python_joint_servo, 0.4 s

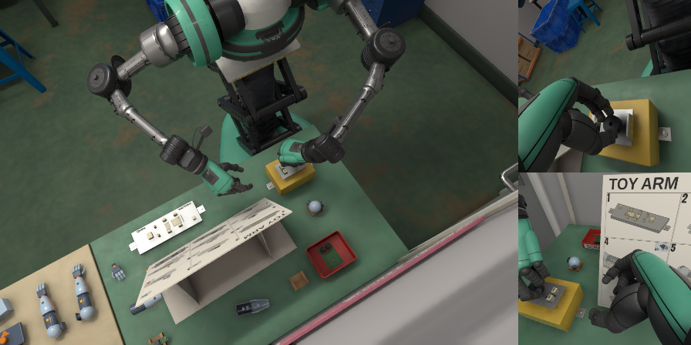R joints -33 58 33 129 88 -47 25, 403 -261 152, 1 65 -76, 100 -1 0, 26, tips 15 18 124, 15 76 125, 6 43 74, -10 40 66, -21 39 59. L joints 84 7 -86 71 112 -85 -88, 409 -94 103, 2 1 -100, 86 51 2, 17, tips 16 -30 124, 23 -62 125, 6 -61 125, -10 -42 60, -21 -40 55. Torso joints 227. Base. Camera 789 -367 1070, -38 15 -91, 49 87 -6
right.servo_j([-0.568, 1.012, 0.572, 2.257, 1.530, -0.824, 0.432])
right.gripper.move(0.026)
right.move_thumb(0.015, 0.018, 0.124)
right.move_index(0.015, 0.076, 0.125)
right.move_middle(0.006, 0.043, 0.074)
right.move_ring(-0.010, 0.040, 0.066)
right.move_little(-0.021, 0.039, 0.059)
left.servo_j([1.462, 0.120, -1.503, 1.247, 1.948, -1.483, -1.528])
left.gripper.move(0.017)
left.move_thumb(0.016, -0.030, 0.124)
left.move_index(0.023, -0.062, 0.125)
left.move_middle(0.006, -0.061, 0.125)
left.move_ring(-0.010, -0.042, 0.060)
left.move_little(-0.021, -0.040, 0.055)
torso.move(0.227)
base.move(0.000, 0.000, 0.000)

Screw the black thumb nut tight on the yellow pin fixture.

right.servo_j([-0.567, 1.014, 0.570, 2.258, 1.527, -0.823, 0.437])
right.move_index(0.015, 0.075, 0.125)
right.move_middle(0.007, 0.043, 0.075)
right.move_little(-0.021, 0.039, 0.060)
left.servo_j([1.492, 0.012, -1.542, 1.111, 1.970, -1.635, -1.787])
left.gripper.move(0.028)
left.move_thumb(0.015, -0.024, 0.124)
left.move_index(0.024, -0.070, 0.125)
left.move_middle(0.007, -0.070, 0.125)
left.move_ring(-0.010, -0.042, 0.062)
left.move_little(-0.021, -0.039, 0.059)
